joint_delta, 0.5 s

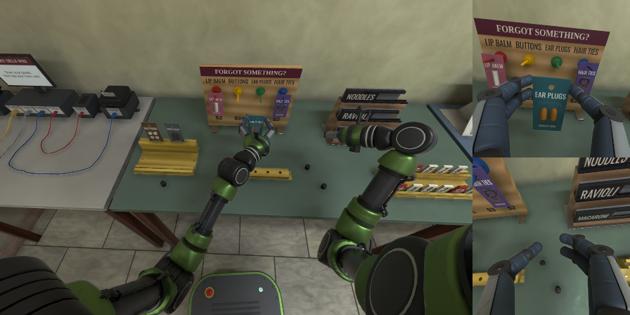R joints 34 17 129 62 -111 87, 551 -370 203, 70 -6 -71, -9 -100 0, 26, tips 0 -22 145, 12 21 146, -12 21 146. L joints -34 8 109 25 -29 67, 637 -104 198, 100 -10 0, -10 -100 -1, 53, tips 0 36 146, 12 -35 146, -12 -35 147. Torso joints 506. Base. Head -3 54. Camera 106 -5 703, 59 -3 -81, -5 -100 0

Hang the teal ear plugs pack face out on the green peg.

R500500501501500500501t500500500i500500500m500500500 L497551433512514486485t500495499i500505499m500505499 B500500500
